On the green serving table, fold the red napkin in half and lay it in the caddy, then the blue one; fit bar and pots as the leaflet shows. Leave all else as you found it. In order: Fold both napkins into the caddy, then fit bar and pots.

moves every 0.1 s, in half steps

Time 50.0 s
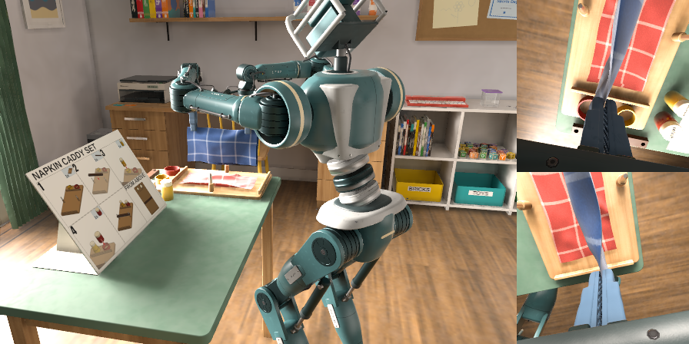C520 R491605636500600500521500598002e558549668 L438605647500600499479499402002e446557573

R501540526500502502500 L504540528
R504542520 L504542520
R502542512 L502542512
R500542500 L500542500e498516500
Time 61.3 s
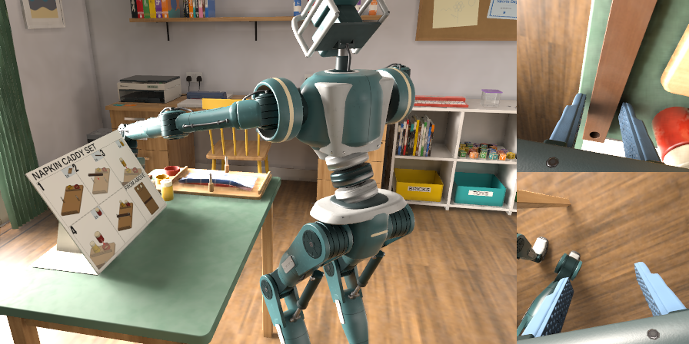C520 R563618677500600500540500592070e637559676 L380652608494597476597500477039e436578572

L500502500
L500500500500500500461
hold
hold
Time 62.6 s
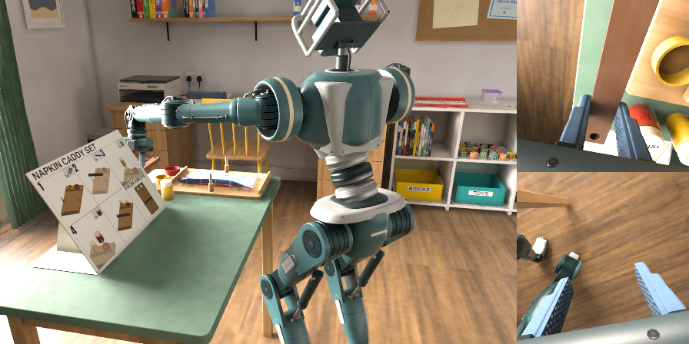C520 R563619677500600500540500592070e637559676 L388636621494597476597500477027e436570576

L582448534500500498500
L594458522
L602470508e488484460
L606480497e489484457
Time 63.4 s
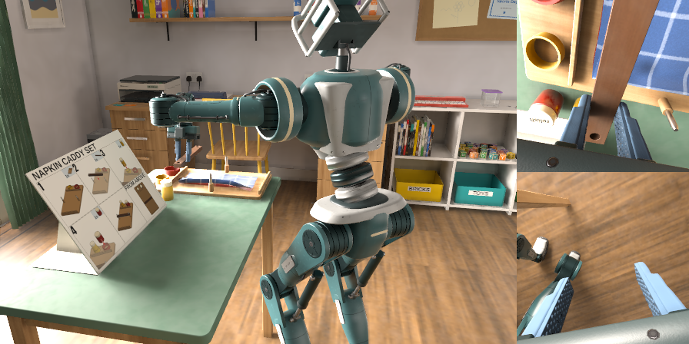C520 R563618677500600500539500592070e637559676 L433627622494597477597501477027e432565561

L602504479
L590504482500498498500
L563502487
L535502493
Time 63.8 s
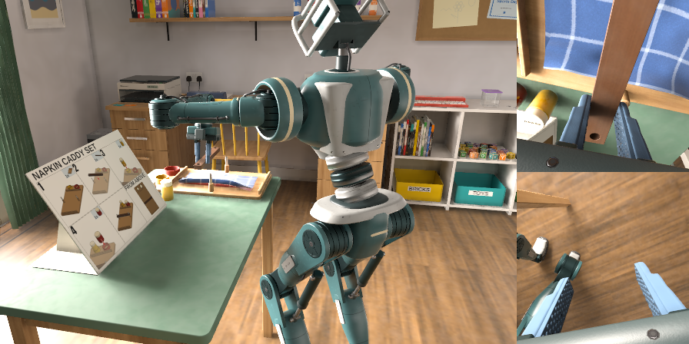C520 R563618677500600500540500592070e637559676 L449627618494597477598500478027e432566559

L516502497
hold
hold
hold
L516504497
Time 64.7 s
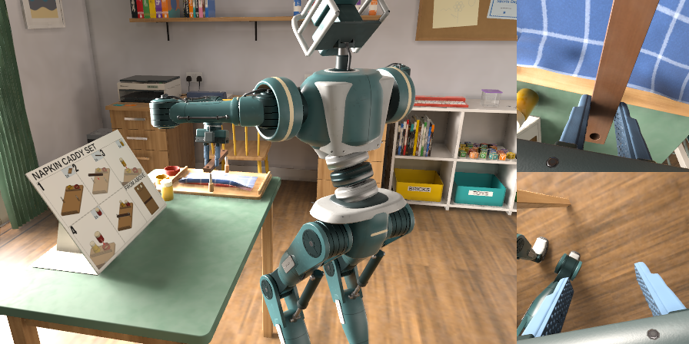C520 R563618677500600500540500592070e637558676 L458629617495597477598500478027e432567561

L508502498
hold
hold
L500500500
L500506500
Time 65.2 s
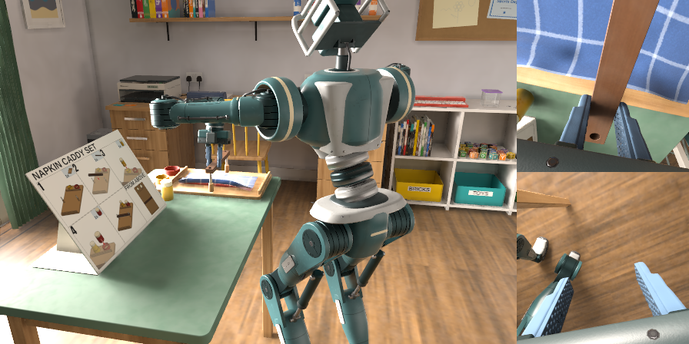C520 R563619677500600500540500592070e637558676 L459630616495597477598500478027e432567561

L500510500
L500510500
L500510500
L498512500
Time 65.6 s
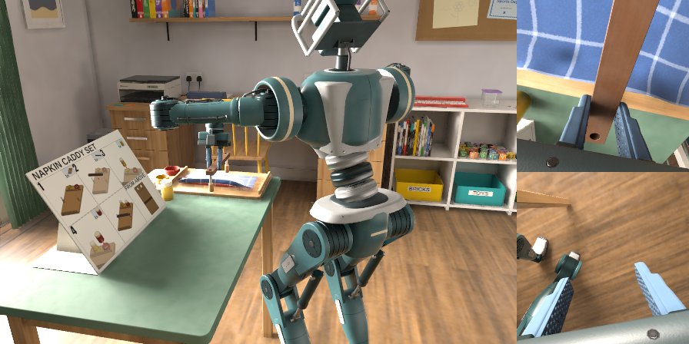C520 R563619677500600500539500592070e637558676 L459632616495597477598500478027e432568561

L498512500
L500510500
L500510500
L500512502
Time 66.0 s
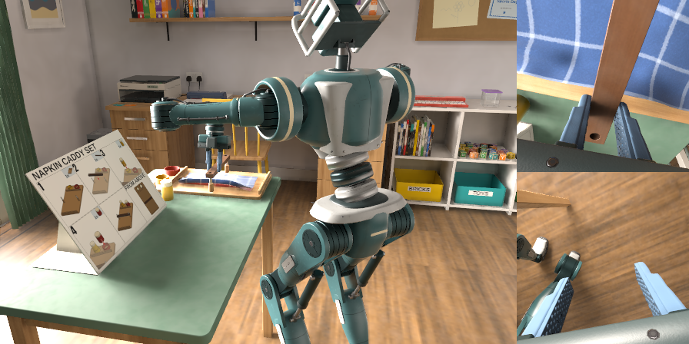C520 R563618677500600500540500592070e637558676 L459635616495597477598500478027e432569561

L500512500
L500510500
L500510500
L500510500
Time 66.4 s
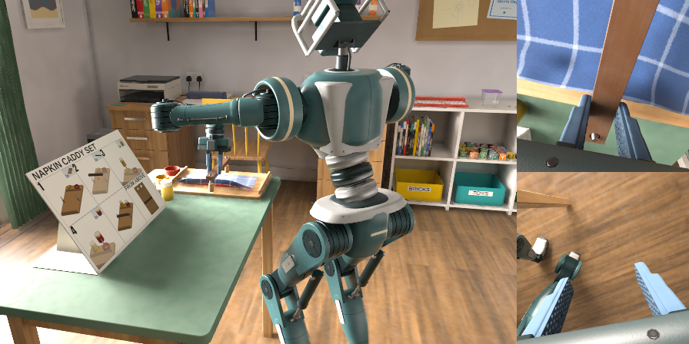C520 R563618677500600500540500592070e637558676 L459637616495597477598500478027e433570562

L500512500
L500512500
L500512500
L500510500
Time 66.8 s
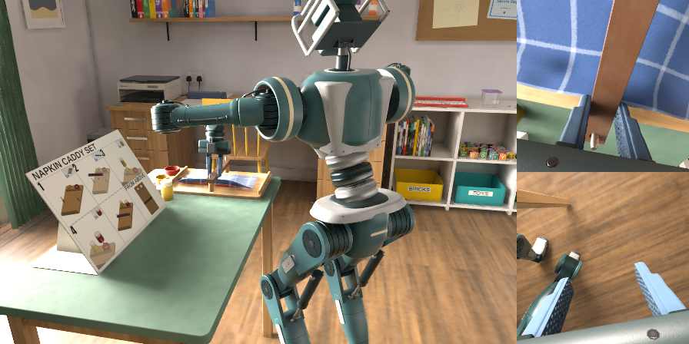C520 R563619677500600500540500592070e637558676 L459639616495597477598500478027e433571562

L500510500
L500510500
L500514500
L500500500
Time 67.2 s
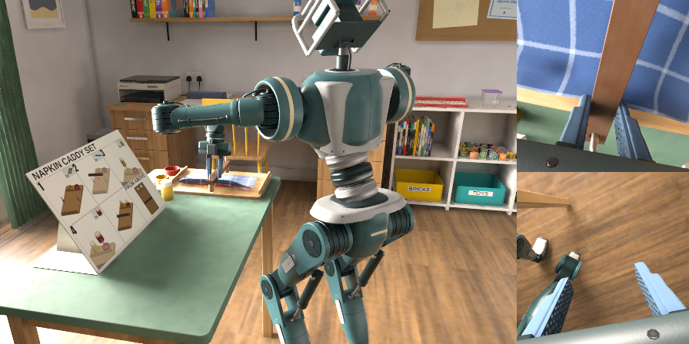C520 R563618677500600500539500592070e637558676 L459641616495597477598500478027e433571562

hold
hold
hold
hold
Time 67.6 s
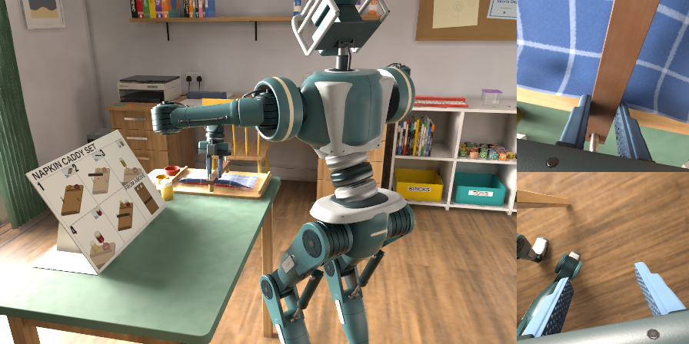C520 R563618677500600500540500592070e637558676 L459641616495597477598500478027e433571562

hold
hold
L500500500498500500510
L500500500498500500507
L500498500500500500512
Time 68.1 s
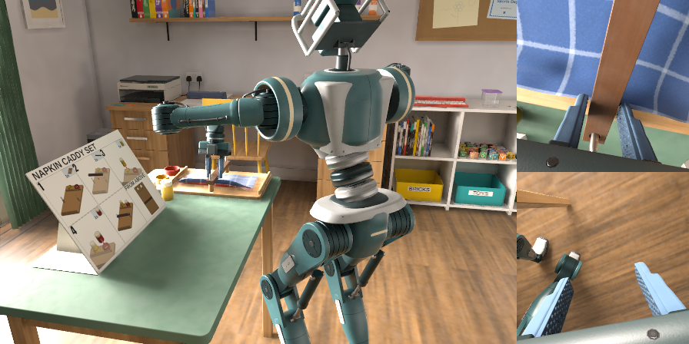C520 R563619677500600500540500592070e637558676 L459641616495597476598500478034e433571562

L500488502
L501474506
L502458510500498500500
L500446510500494500500
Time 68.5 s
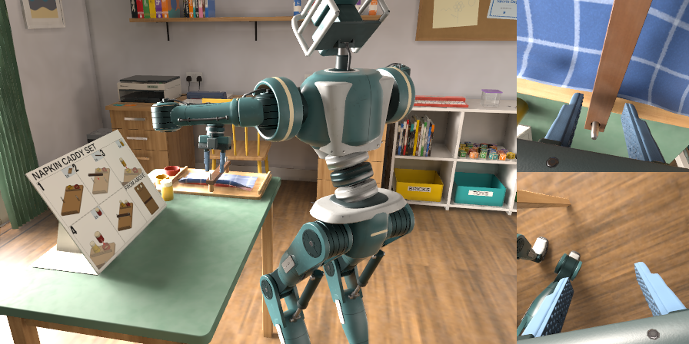C520 R563619677500600500540500592070e637558676 L459634618495597477598500479044e433570563

L491450504502482500500
L481462496504466499503
L471476487506454501500
L464484483506446501508
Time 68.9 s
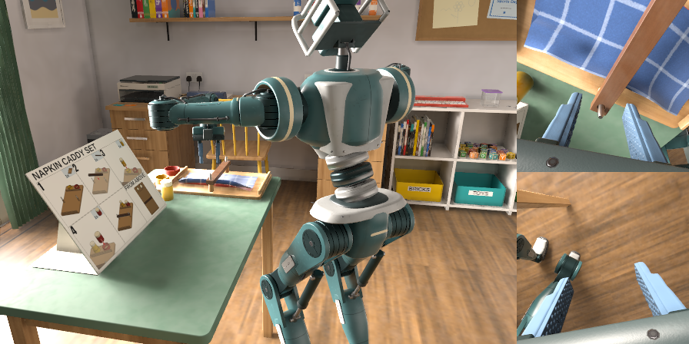C520 R563619677500600500539500592070e637558676 L454626617501598480600500507051e432567558

L463492479506442501500
L461498479505442503509
L461498479505442503500
L462498481507442503506e501490455
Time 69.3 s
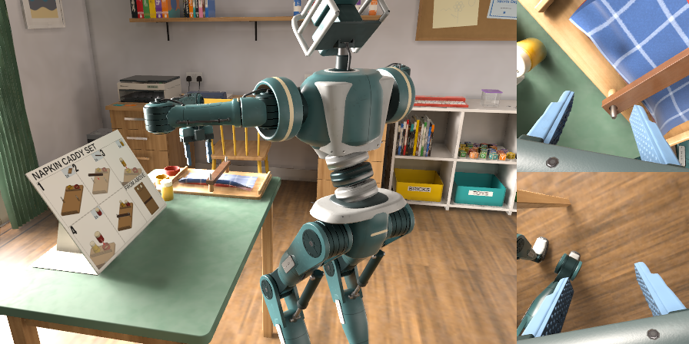C520 R563619677500600500539500592070e637558676 L446625612507599486587501549069e431566547

L459500480507442503500
L459500480505442503500
L461502477503444505500
L461502477503444505500
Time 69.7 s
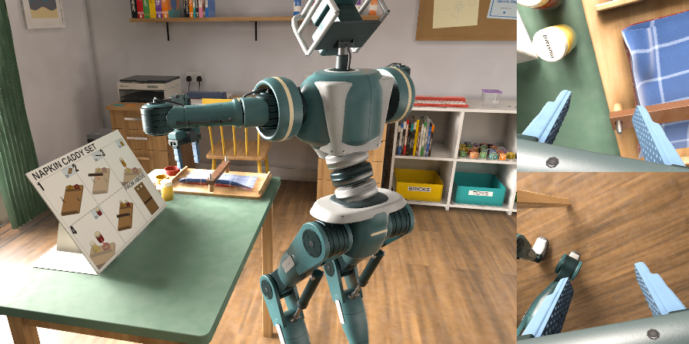C520 R563619677500600500540500592070e637558676 L437625607508599493558501582070e432565538

L461504477503442505500
L461506477503442505503
L461510477503442505500
L461514479501444506500
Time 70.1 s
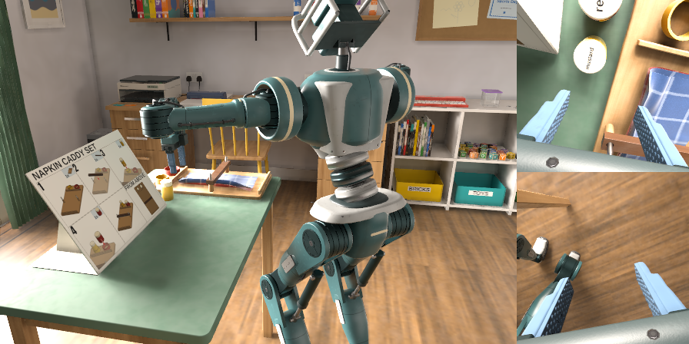C520 R563619677500600500540500592070e637558676 L428627602506600498517501599073e434565530

L462520483500444508500
L465524487500444508500
L467526490501448506500
L470522492501454504500
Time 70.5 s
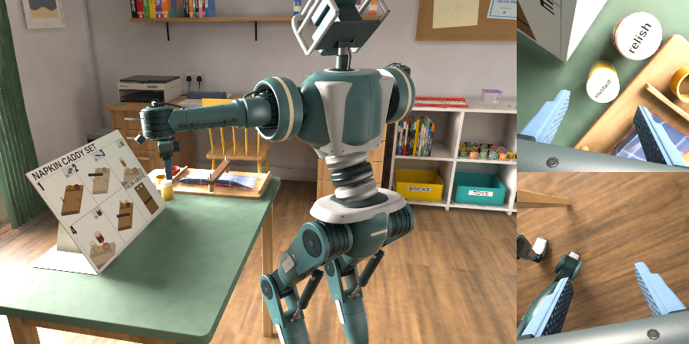C520 R563618677500600500540500592070e637558676 L421632600502600500481500598073e434565527

L480516494499468504500
L489508496498482502500
L496504499
hold
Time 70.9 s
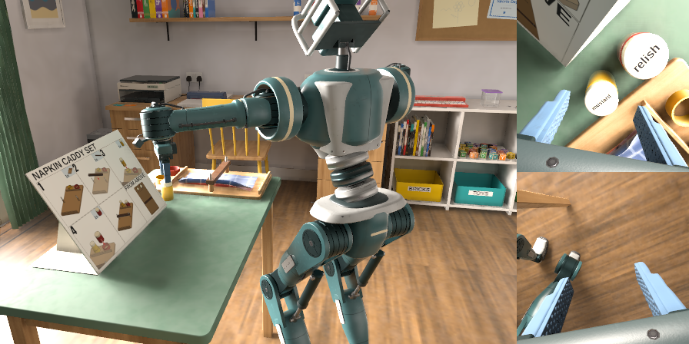C520 R563618677500600500540500592070e637558676 L418634599500600499465501594073e434566527

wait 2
L502502500
L502506500502500502500
L502510500
L502510500
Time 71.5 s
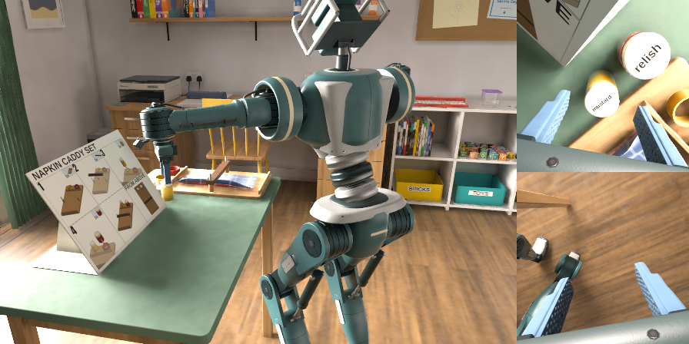C520 R563618677500600500539500592070e637558676 L419635599500600500465499594073e435566527

L502510500500500500497
L500510500
L500512500500500500494
L500512500
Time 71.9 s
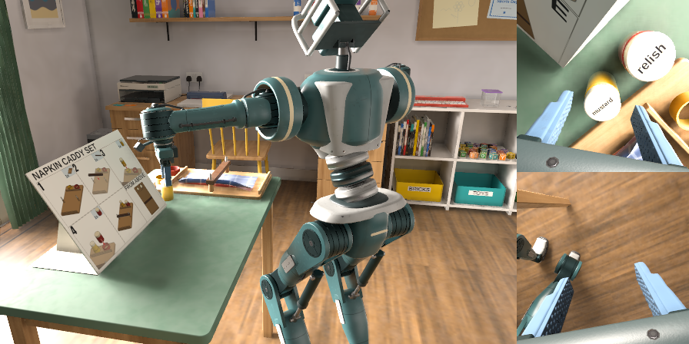C520 R563618677500600500539500592070e637558676 L419637599500600500465499594066e435566527

L500510500500500500497
L500510500
L500512500500500500496
L498512500
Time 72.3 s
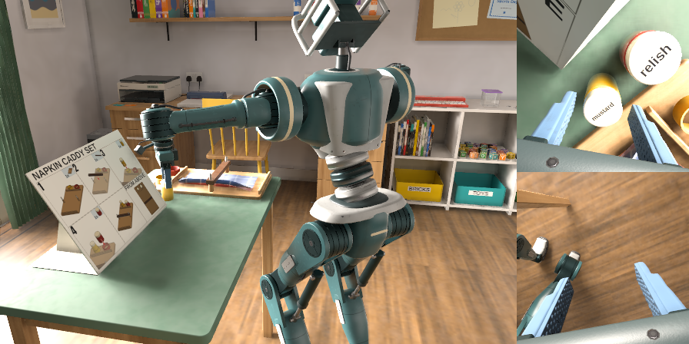C520 R563618677500600500539500592070e637558676 L419640599500600500465500594060e434567528

L498510500500500500497
L500510502
L500510502500500500497
L500510500
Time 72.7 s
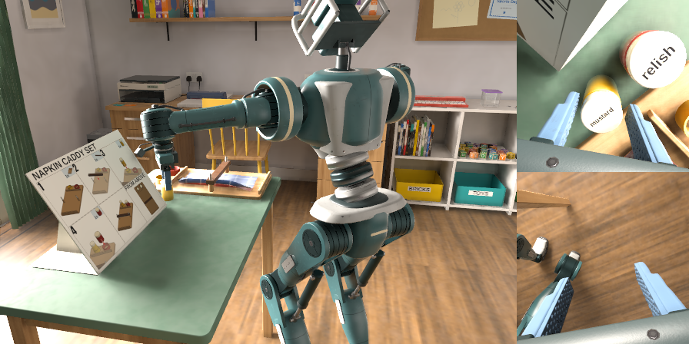C520 R563618677500600500540500592070e637558676 L419642599500600500465500594053e434567528

L500508498
hold
L500502500
L500500500500500500460
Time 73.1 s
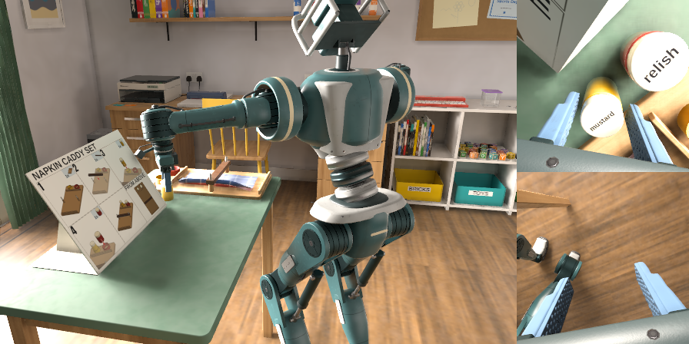C520 R563618677500600500540500592070e637558676 L419643599500600500465500594053e434567529

L500500500500500500460
L500500500500500500460
L500500502500500500490
L500500502500500500490
L500500502500500500490
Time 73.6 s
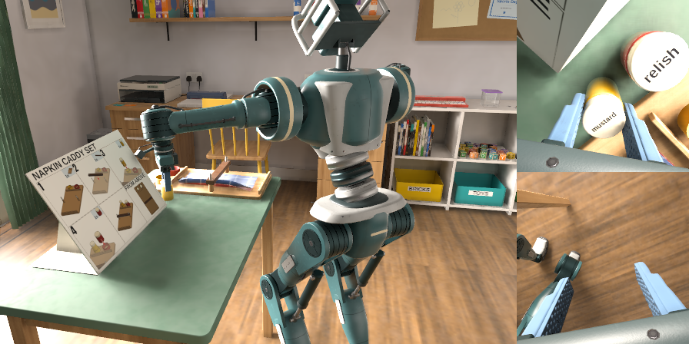C520 R563618677500600500539500592070e637558676 L419643599500600500465500594041e434568529

hold
L500500500
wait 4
L502476500
L500448500500504500500
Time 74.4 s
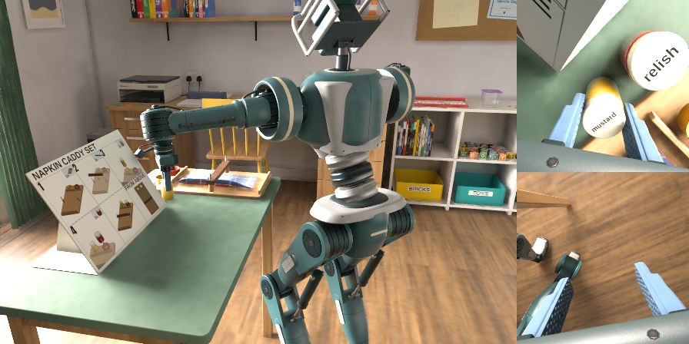C520 R563619677500600500540500592070e637558676 L419642599500600500465500594041e434567528

L498422502500514500500
L496410509500524500500
L488424539500530500500e488488533
L476448572500534500500e480490573
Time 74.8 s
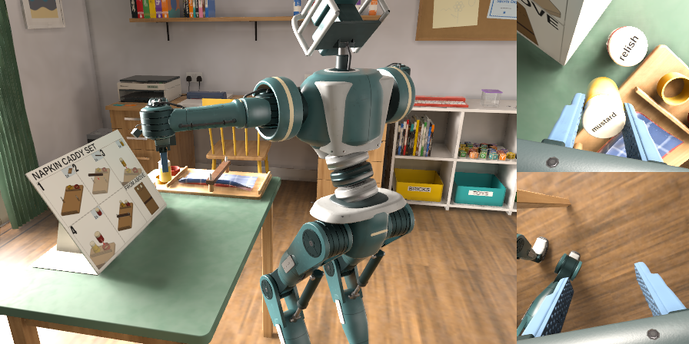C520 R563618677500600500539500592070e637558676 L417625603500600501480499598041e434565530

L464474597500536500500
L462494604500534500500
L468522592500532502500
L476544572500528502500
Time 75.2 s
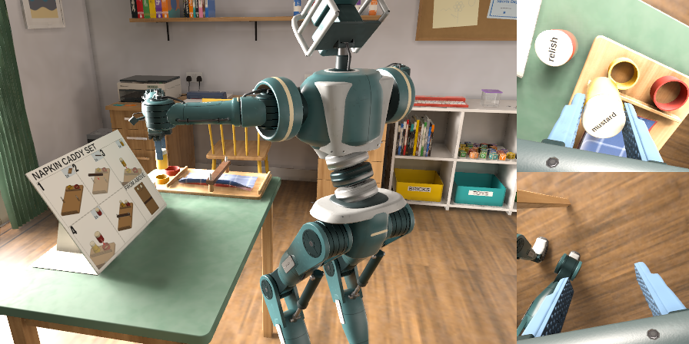C520 R563618677500600500540500592070e637558676 L411622621501600500503500600041e431565552

L484540544500520502500
L490524522502510502500
L496510509502504502500
L498502502
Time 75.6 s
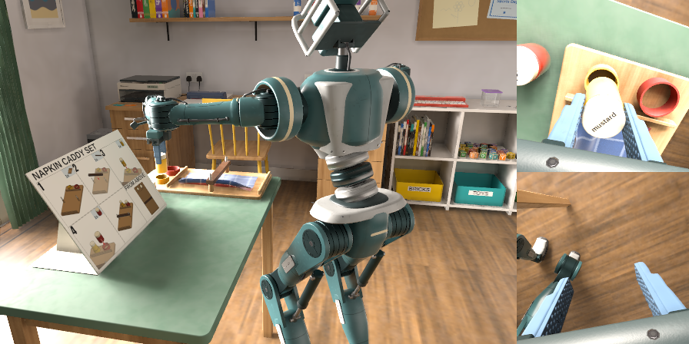C520 R563618677500600500539500592070e637558676 L408629630500600500516500599041e432568559

hold
hold
L500502500
L500506498
L500510498
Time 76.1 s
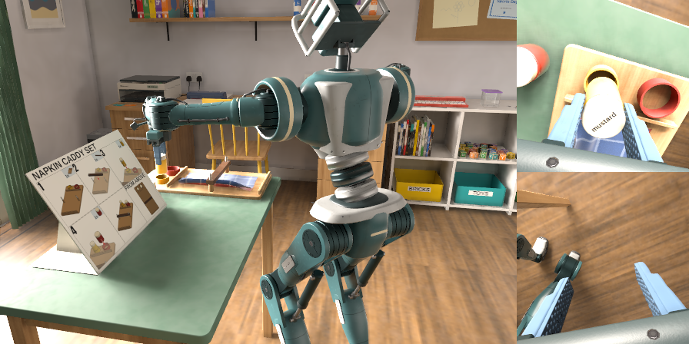C520 R563619677500600500540500592070e637558676 L408630630500600500516500599041e432568559

L498510498
L498510498
L498510498
L498510498
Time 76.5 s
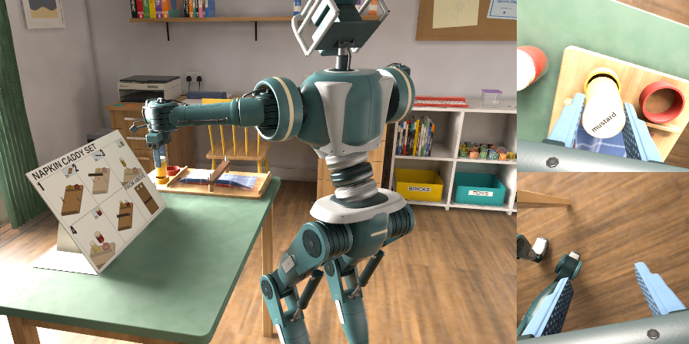C520 R563619677500600500540500592070e637558676 L407632629500600500516500599041e432569559

L500510500
L500510500
L500510500
L500512500
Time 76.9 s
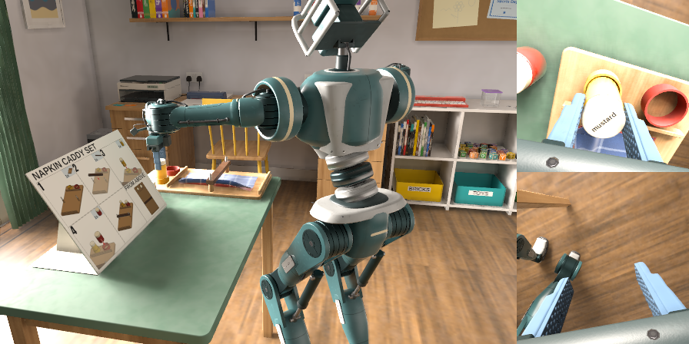C520 R563619677500600500540500592070e637558676 L407635629500600500516500599041e432570559

L500510500
L500510500
L500510500
L500510500
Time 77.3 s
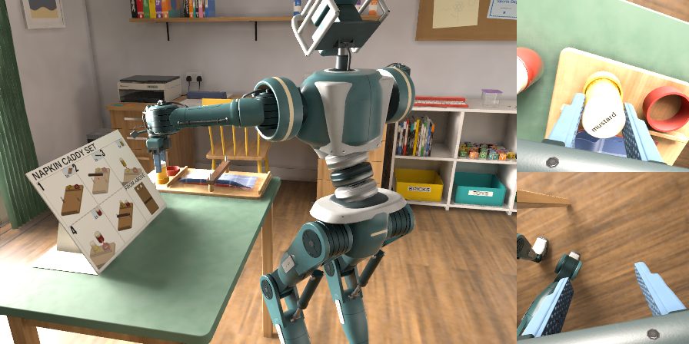C520 R563619677500600500540500592070e637558676 L407637629500600500516500599041e432571560

L500510500
L500510500
L500510500
L500510500
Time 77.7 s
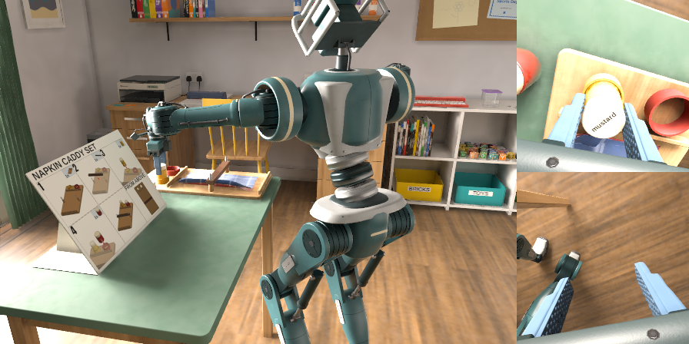C520 R563618677500600500539500592070e637558676 L407640629500600500516500599041e432572560

L500512500
L500500500
hold
hold
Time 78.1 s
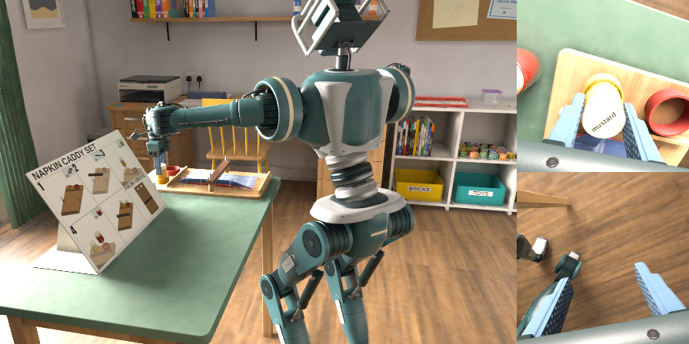C520 R563619677500600500540500592070e637558676 L407640629500600500516500599041e432572560

hold
hold
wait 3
L500500500500500500504
hold
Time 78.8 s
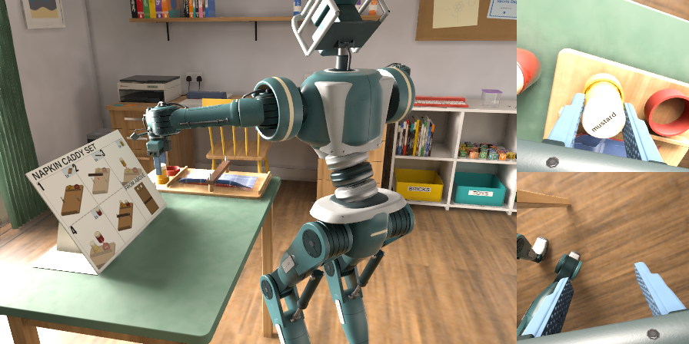C520 R563618677500600500540500592070e637558676 L407640629500600500516500599041e432572560

L500500500500500500511
hold
hold
hold
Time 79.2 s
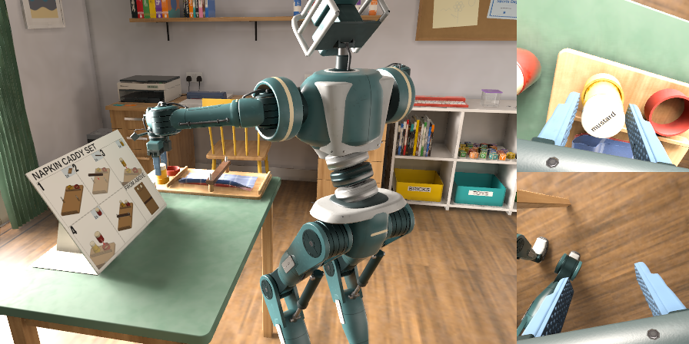C520 R563618677500600500540500592070e637558676 L407640629500600500516500599052e432572560

L500498500500500500506
L500484500
L500466500
L500450498500498500500
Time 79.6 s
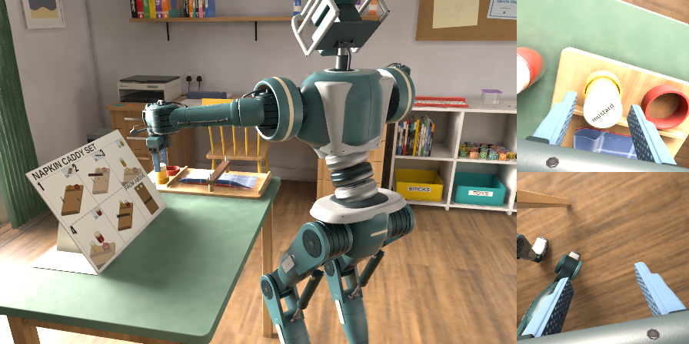C520 R563618677500600500540500592070e637558676 L407635629500600500516500599058e432570559

L501442494498494500503
L498452482499478504500
L494470469499460506514
L490486459500448508500
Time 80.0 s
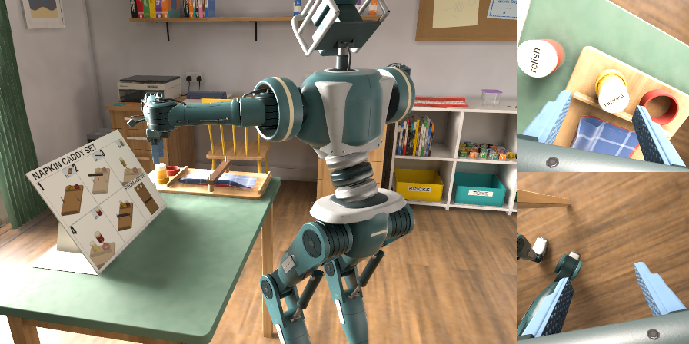C520 R563619677500600500539500592070e637558676 L406626625496600500494500600074e432567555

L489496453498444509512
L490500451496442509500
L490502451496442509500
L492508453495442507500e500490471
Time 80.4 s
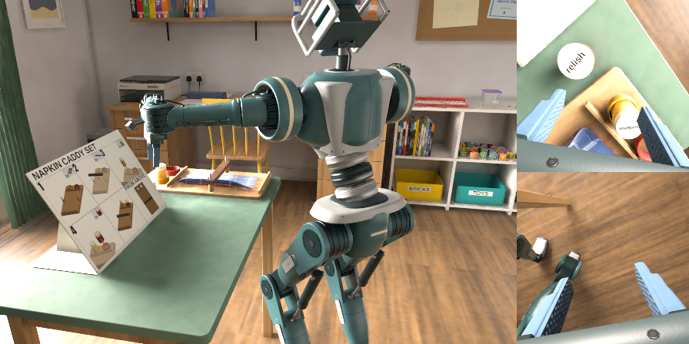C520 R563619677500600500539500592070e637558676 L404626614490599494453500588082e431567547

L493512455493442507500e502492477
L492520461493442507500
L495530466493444506500
L497534474493446506500
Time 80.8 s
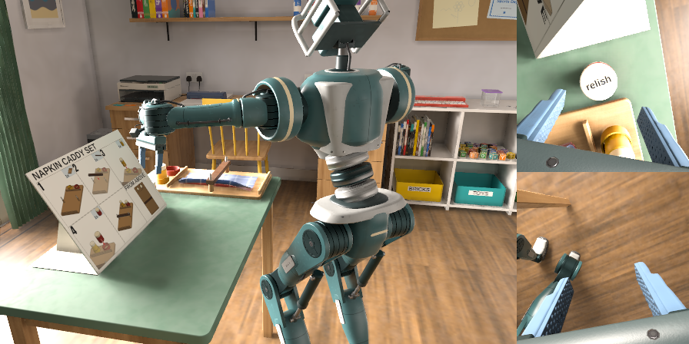C520 R563618677500600500540500592070e637559676 L403631606489598485420501560082e432567544

L498534482493452506500
L500524490495468503500
L499514494496482501500
L500506498498492500500
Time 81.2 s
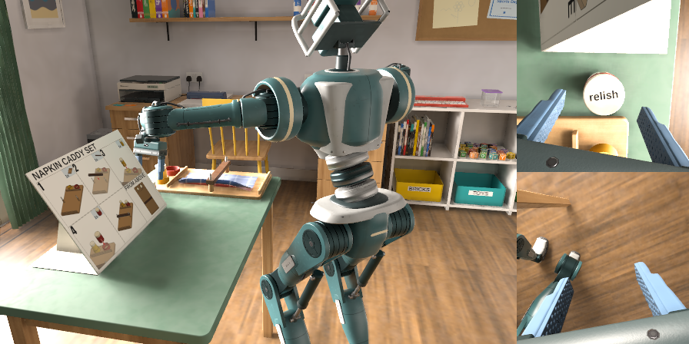C520 R563618677500600500540500592070e637559676 L402635604491597479409501541082e432569545

hold
hold
hold
L500502498502500502500
L497506496
